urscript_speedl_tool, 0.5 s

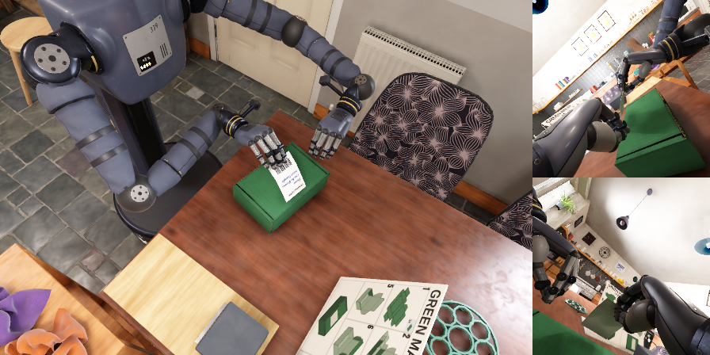R 79 692 499, 61 47 -64, 33 -88 -34, 0, tips 16 42 123, 21 53 125, 4 54 125, -13 52 121, -28 52 109. L 184 736 568, -30 86 -41, 51 50 70, 0, tips 14 -48 122, 22 -51 126, 5 -50 125, -13 -50 122, -27 -53 109. Base. Camera 1612, 5 84 54, 100 -6 0

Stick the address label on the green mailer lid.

speedl(in_tool([0.001, -0.085, 0.013, 0.06, -0.01, 0.00]), a=5) # right
rq_move(255) # right
set_thumb([0.000, 0.000, 0.000]) # right
set_index([0.000, 0.000, 0.000]) # right
set_middle([0.000, 0.000, 0.000]) # right
set_ring([0.000, 0.000, 0.000]) # right
set_little([0.000, 0.000, 0.000]) # right
speedl(in_tool([0.000, -0.014, 0.010, 0.00, 0.00, 0.00]), a=5) # left
rq_move(255) # left
set_thumb([0.000, 0.000, 0.000]) # left
set_index([0.000, 0.000, 0.000]) # left
set_middle([0.000, 0.000, 0.000]) # left
set_ring([0.000, 0.000, 0.000]) # left
set_little([0.000, 0.000, 0.000]) # left
set_base([0.000, 0.000, 0.000])
